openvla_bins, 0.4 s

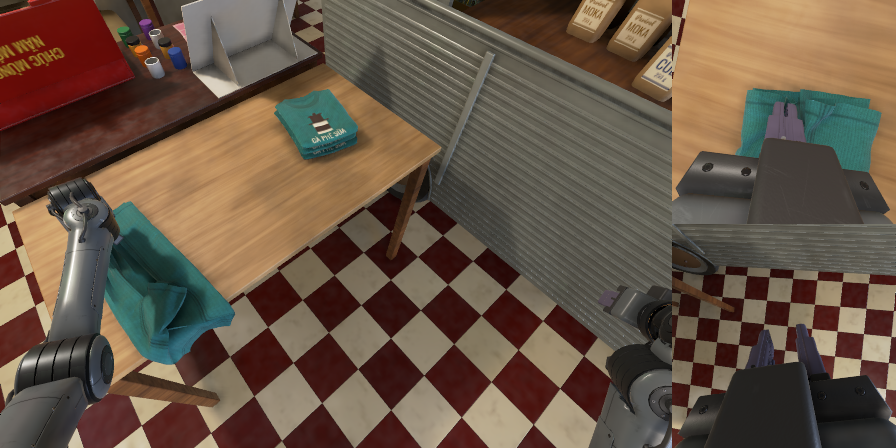R 501 143 564, 32 3 95, 82 48 -30, 30. L -622 11 825, -45 30 84, 67 -52 54, 3. Base. Head 8 58. Camera 1506, 0 -53 -85

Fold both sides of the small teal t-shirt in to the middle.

128 128 128 128 128 128 81 135 118 134 130 132 138 0 128 128 128 128 128
